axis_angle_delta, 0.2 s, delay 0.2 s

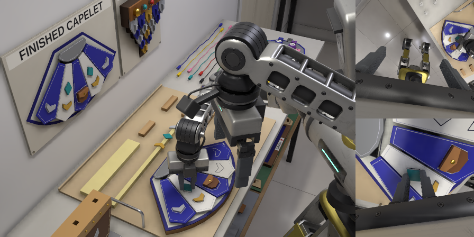R 391 -222 879, 1 0 -100, -100 9 -1, 22. L 393 95 1299, 0 0 -100, 0 -100 0, 110. Base. Camera 587 583 1800, -16 -76 -63, -98 21 0

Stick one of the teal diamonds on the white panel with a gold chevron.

right position: 0.0 0.0 -0.2; gripper: 3.2
